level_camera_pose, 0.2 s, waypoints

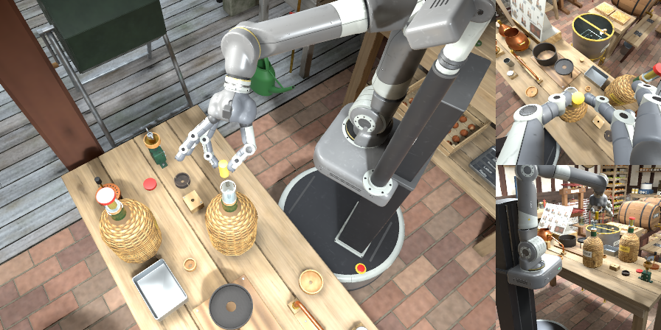R -63 830 494, -19 72 -67, -97 -3 25, 18, tips 0 -23 176, 30 101 173, 0 19 178, -30 101 174. Base. Camera 1249, 0 86 50, 100 0 0
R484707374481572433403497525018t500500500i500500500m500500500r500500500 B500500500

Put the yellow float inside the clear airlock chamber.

R486708368480572433403497526004t500505498m500491497
